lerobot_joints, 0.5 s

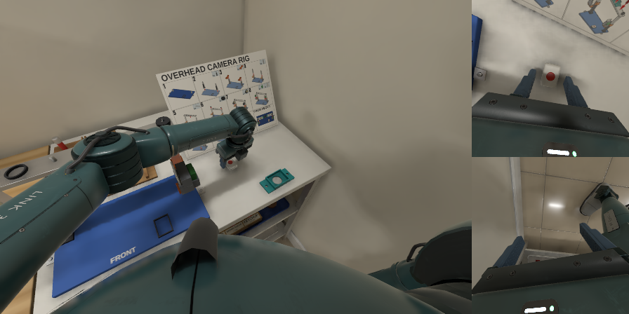R joints 17 39 -108 55 -158 15 -138, 137 -355 429, 0 -1 -100, -66 76 -1, 110. L joints 72 -9 -95 50 -117 78 94, 542 -59 812, 22 13 -97, 49 -87 0, 56. Torso joints 401. Base. Head -9 49. Camera 107 -12 1326, 65 -10 -75, -15 -99 0
{"right_j1.pos": 17.5, "right_j2.pos": 38.9, "right_j3.pos": -108.0, "right_j4.pos": 55.3, "right_j5.pos": -158.1, "right_j6.pos": 15.3, "right_j7.pos": -138.2, "right_grip.pos": 100, "left_j1.pos": 72.4, "left_j2.pos": -8.9, "left_j3.pos": -94.8, "left_j4.pos": 50.4, "left_j5.pos": -117.5, "left_j6.pos": 78.3, "left_j7.pos": 93.9, "left_grip.pos": 51, "t1.pos": 400.8, "forward.pos": 0.0, "left.pos": 0.0, "turn_left.pos": 0.0, "pan.pos": -8.6, "tilt.pos": 48.6}

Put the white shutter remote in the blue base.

{"right_j1.pos": 17.5, "right_j2.pos": 38.9, "right_j3.pos": -108.0, "right_j4.pos": 55.3, "right_j5.pos": -158.1, "right_j6.pos": 15.3, "right_j7.pos": -138.2, "right_grip.pos": 100, "left_j1.pos": 71.3, "left_j2.pos": -9.4, "left_j3.pos": -95.4, "left_j4.pos": 48.6, "left_j5.pos": -118.2, "left_j6.pos": 76.5, "left_j7.pos": 93.2, "left_grip.pos": 51, "t1.pos": 400.8, "forward.pos": 0.0, "left.pos": 0.1, "turn_left.pos": 0.0, "pan.pos": -8.5, "tilt.pos": 48.6}
